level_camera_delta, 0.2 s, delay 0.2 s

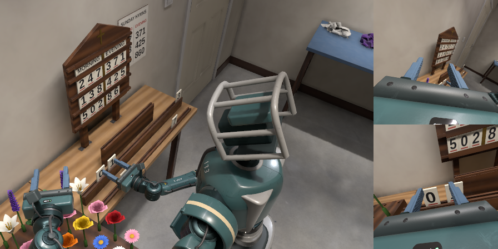R -170 1078 854, -87 0 49, 49 0 87, 62. L -267 734 545, -23 3 97, 97 0 23, 62. Base. Camera 1212, 9 68 73, 99 -13 0

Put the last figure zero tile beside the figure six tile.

R491529476500500500500 L500500500 B500500500
